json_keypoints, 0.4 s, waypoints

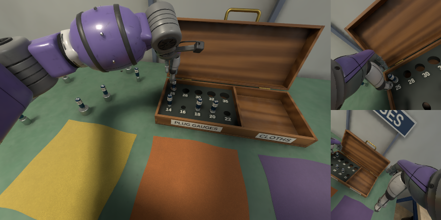R 390 -352 403, 0 0 -100, 100 0 0, 96, tips 15 -12 123, 21 106 124, 4 106 125, -13 107 122. L 608 47 95, 4 -1 -100, -100 0 -4, 43, tips 15 -18 124, 21 -76 126, 4 -75 126, -13 -76 122. Base. Head 9 49. Camera 184 12 386, 65 10 -75, 15 -99 0
{"right": {"points": [390.5, -352.0, 522.7, 332.3, -351.9, 402.7, 448.3, -352.0, 402.6], "thumb": [14.9, -12.0, 123.1], "index": [21.1, 105.6, 124.2], "middle": [3.9, 106.3, 125.3], "ring": [-12.6, 106.7, 121.6]}, "left": {"points": [603.2, 48.5, 214.9, 576.3, 46.9, 93.9, 638.7, 46.9, 96.1], "thumb": [15.0, -17.9, 124.4], "index": [20.7, -75.7, 125.5], "middle": [4.3, -75.2, 125.5], "ring": [-12.7, -76.0, 121.9]}, "base": [0.0, 0.0, 0.000], "head": [0.151, 0.850]}

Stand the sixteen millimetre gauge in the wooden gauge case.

{"right": {"points": [390.4, -351.7, 522.8, 332.2, -351.7, 402.8, 448.2, -351.7, 402.7]}, "left": {"points": [613.1, 113.8, 237.0, 585.3, 113.2, 116.2, 647.6, 113.2, 117.9], "thumb": [15.1, -18.0, 124.4], "middle": [4.4, -75.1, 125.5], "ring": [-12.7, -75.3, 122.0]}}
